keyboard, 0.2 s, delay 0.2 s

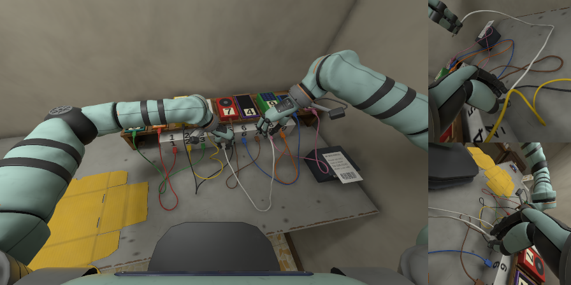R 166 340 285, 0 100 0, -99 0 -14, 8, tips 14 28 104, 22 47 106, 5 49 105. L 38 456 313, 0 100 0, -100 0 0, 9, tips 11 -27 104, 19 -48 104, 5 -50 105. Base. Head 0 48. Camera 537, 0 81 59, 100 0 0

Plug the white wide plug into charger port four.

R> x8 L> x9
